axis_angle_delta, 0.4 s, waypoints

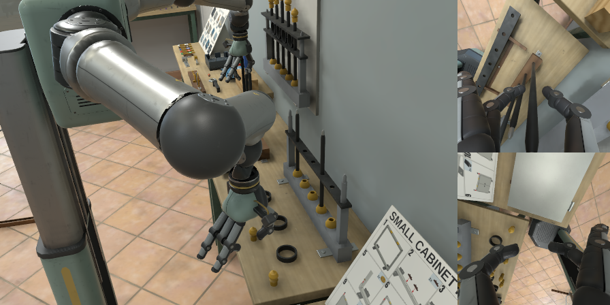R 315 -295 999, 0 0 -100, -93 -37 0, 44, tips 0 -32 129, 23 96 135, 0 30 131, -23 102 129. L 533 682 1032, 0 0 -100, 87 50 0, 28, tips 0 24 145, 23 -99 133, 0 -22 147, -23 -103 129. Base. Camera 178 -1009 1618, 14 87 -48, 98 -20 -8

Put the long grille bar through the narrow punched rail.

right position: 0.0 0.0 0.0; rotation: 0.98 0.17 -0.09 0.1; gripper: 4.4; thumb: 0.0 0.0 0.0; index: 0.0 0.4 -0.4; middle: 0.0 0.1 0.0; ring: 0.0 0.0 0.1
left position: 0.0 0.0 -0.1; gripper: 2.3; thumb: 0.0 -0.4 0.0; index: 0.0 -0.5 -0.4; middle: 0.0 0.4 0.0; ring: 0.0 0.0 0.0
base: 0.0 0.0 0.0
